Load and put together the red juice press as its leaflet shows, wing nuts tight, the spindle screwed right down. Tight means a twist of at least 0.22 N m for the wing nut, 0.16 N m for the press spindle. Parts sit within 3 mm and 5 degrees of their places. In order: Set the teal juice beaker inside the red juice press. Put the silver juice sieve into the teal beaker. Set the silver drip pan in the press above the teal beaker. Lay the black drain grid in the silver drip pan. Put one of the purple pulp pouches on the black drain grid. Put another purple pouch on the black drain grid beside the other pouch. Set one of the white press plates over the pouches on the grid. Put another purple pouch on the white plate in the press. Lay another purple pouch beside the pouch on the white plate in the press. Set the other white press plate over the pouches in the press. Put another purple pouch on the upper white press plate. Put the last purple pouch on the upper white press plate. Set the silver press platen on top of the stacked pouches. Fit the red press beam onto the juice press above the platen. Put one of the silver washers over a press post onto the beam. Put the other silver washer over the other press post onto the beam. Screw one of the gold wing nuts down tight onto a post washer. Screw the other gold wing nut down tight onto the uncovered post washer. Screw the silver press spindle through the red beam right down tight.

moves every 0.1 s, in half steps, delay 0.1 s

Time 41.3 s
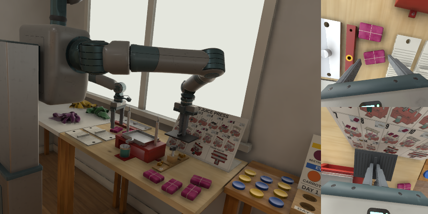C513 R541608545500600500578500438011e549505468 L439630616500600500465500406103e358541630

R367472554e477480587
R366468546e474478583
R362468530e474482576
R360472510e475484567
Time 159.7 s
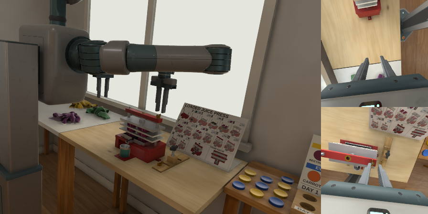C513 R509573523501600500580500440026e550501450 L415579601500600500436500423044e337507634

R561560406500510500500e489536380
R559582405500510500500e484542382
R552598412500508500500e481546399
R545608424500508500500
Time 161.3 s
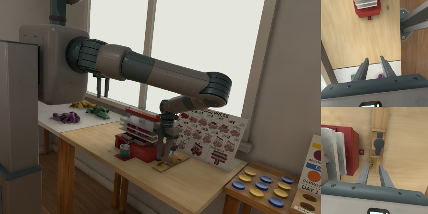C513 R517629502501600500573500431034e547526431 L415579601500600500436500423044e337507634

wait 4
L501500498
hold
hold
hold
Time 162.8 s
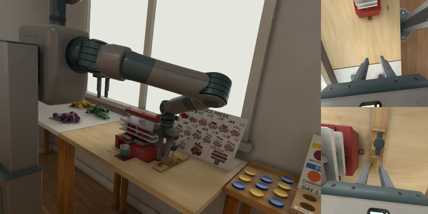C513 R517630502500600500573500432034e547526431 L416579600500600500436500423044e337507634

R497522498
hold
hold
R498500499500498500466
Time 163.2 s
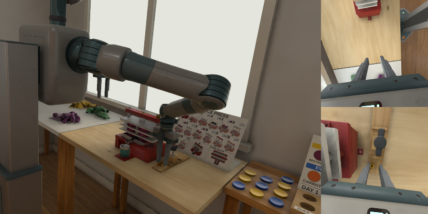C513 R517634502500600499574500432034e547528432 L416579600500600500436500423044e337507634

hold
hold
hold
hold
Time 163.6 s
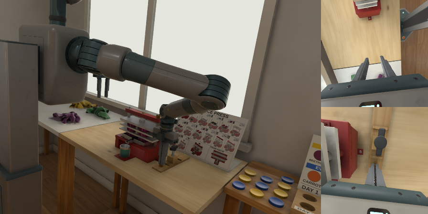C513 R517634502500600499574500433003e547528432 L416579600500600500436500423044e337507634

hold
R498476499
R498452499e504472490
R498414496500492500500
R494388494500482500500
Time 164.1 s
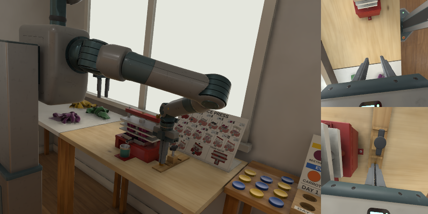C513 R517631502500600500574500433003e547527432 L416579600500600500436500423044e337507634

R490370494500476500500
R480362497500472500500
R464366508500472500500e504444509
R448374524500472500500
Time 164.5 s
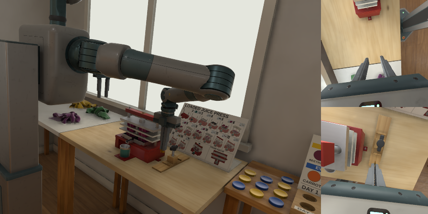C513 R516611501500600500581500442003e547518426 L416579600500600500436500423044e337507634

R428388540499474502500
R414402555497476501500
R407416567497476501500
R403424574500476500500e506454650
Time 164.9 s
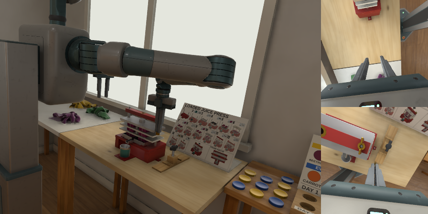C513 R506592507500600500589500455003e549510435 L416579600500600500436500423044e337507634

R406430580500476500500e498452654
R409432587500474500500e488446655
R414432593500472500500e477448655
R420432599502470501500e470452644
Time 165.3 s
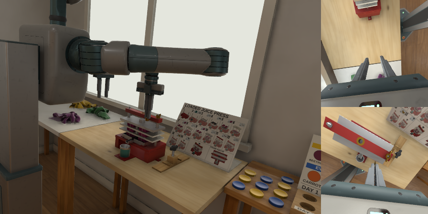C513 R489579522500600499595499470003e548500467 L416579601500600500436500423044e337507634

R427432603502468501500e462452634
R431438608501466503500e457460626
R431452610500468500500e449468628
R431468615502470501500e444480625
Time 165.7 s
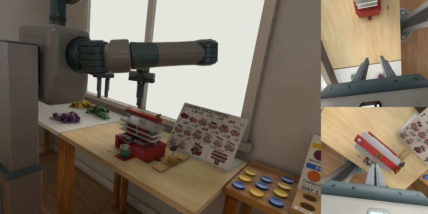C513 R479570538500600499599500485003e544494484 L416579601500600500436500423044e337507634

R432498606502478501500
R437524595502484501500
R455544564
R474550534
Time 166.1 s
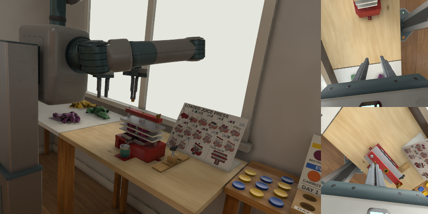C513 R468568556500600499600500500003e534492504 L415579601500600500436500423044e337507634

R492538509
hold
R500506496
hold
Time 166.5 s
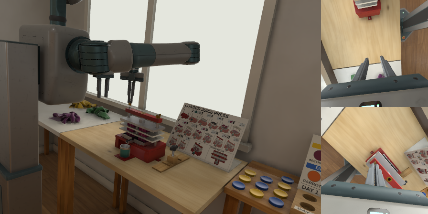C513 R465574561500600500600500501003e532497510 L415579601500600500436500423044e337507634

hold
hold
hold
hold
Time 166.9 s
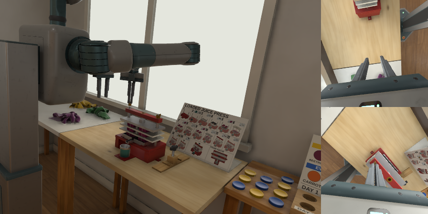C513 R465575561500600500600500501003e532497510 L415579601500600500436500423044e337507634

R503500495
hold
hold
hold
hold
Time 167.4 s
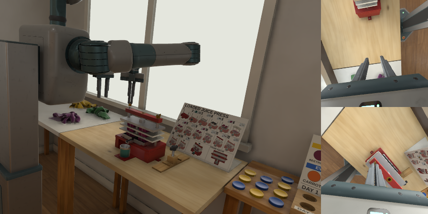C513 R465575560500600500600500501003e532497509 L415579601500600500436500423044e337507634

R499504497
R499512497
R499514497
R499514497501498498500
hold
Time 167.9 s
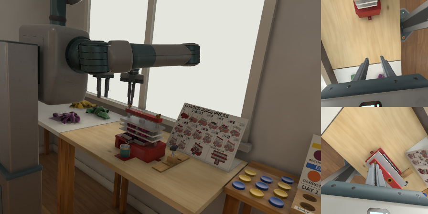C513 R465577560500600500600500501003e532498509 L415579601500600500436500423044e337507634

R500504496
hold
hold
hold
R500498496500548500500
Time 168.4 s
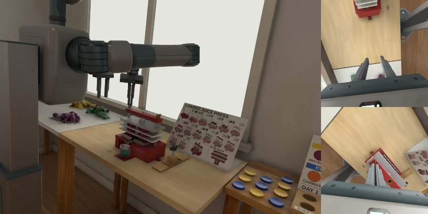C513 R465578560500600500600500502003e532499510 L415579601500600500436500423044e337507634

R500498496500594500500e501492498
R500498496500630500500
R500498496500634500540
R500498496500600500540
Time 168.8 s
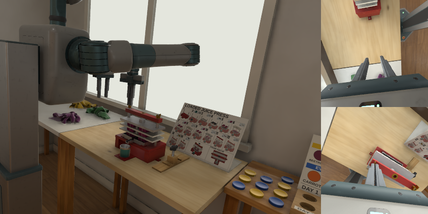C513 R465578560500600500593500463003e532498510 L415579601500600500436500423044e337507634

R500498496500556500540
R499498497500522500512
hold
hold
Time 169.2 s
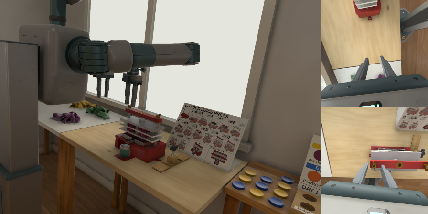C513 R465578560500600500568500427048e532498510 L415579601500600500436500423044e337507634

hold
hold
R479498492500488500500
R458498488500476500500
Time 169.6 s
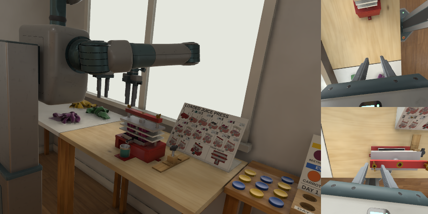C513 R465578560500600500568500427048e532497510 L415579601500600500436500423044e337507634

R430500492500468500500
R421500505500466500500
R444500529500464500500e457500554
R481498554502464501500
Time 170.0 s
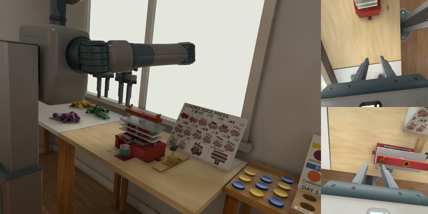C513 R455578560500600499580499440048e527498516 L415579601500600500436500423044e337507634

R520498562502464501500
R547498553502466501500
R560500521502466501500
R559500485500464500500
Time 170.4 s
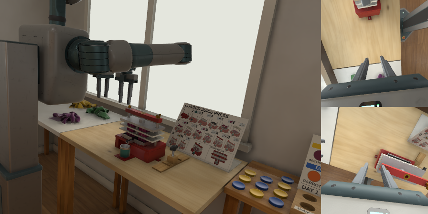C513 R457578570500600499590500457047e524498520 L415579601500600500436500423044e337507634

R539500444501464498500
R515498415501464498500
R484498408500464500500
R459500418500464500500
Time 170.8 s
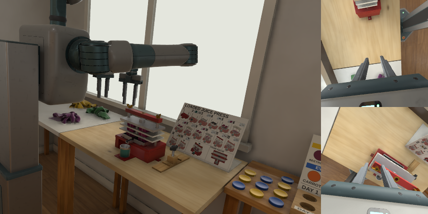C513 R463578562500600500597500476048e530499513 L415579601500600500436500423044e337507634

R443500455500464500500e484494523
R439500493500466500500e468498544
R452498536497466501500e461500551
R471498562497466501500
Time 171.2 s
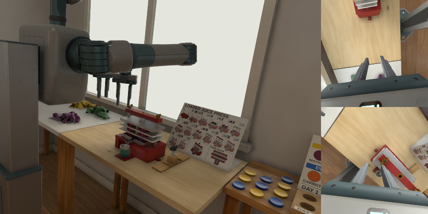C513 R455578555501600501600499496048e529498514 L416579600500600500436500423044e337507634

R503498568499464502500
R530498554502464501500
R553500517502464501500
R565500479502464501500
